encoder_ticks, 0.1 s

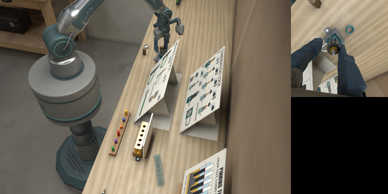R joints 9 48 97 -1 30 98, 625 -93 102, 9 -3 -100, 96 -26 9, 47. Torso joints 304. Base. Camera -266 -1049 1200, 39 51 -77, 78 -62 -1
2146,2591,3150,2031,2391,3161,47,304,0,0,2048

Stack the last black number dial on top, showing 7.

2146,2585,3150,2032,2397,3160,47,304,0,0,2048
